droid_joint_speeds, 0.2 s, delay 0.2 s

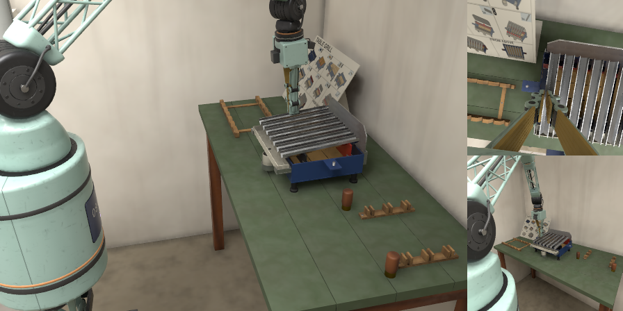R joints -31 50 96 -5 30 32, 766 422 160, 8 0 -100, 5 -100 1, 6. Torso joints 227. Base. Camera 337 -987 795, 13 86 -49, 99 -17 -3

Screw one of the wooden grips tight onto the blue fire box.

[0.00, -0.03, 0.00, 0.01, 0.03, -0.01, 0.89, 0.000, 0.000, 0.000, 0.00]
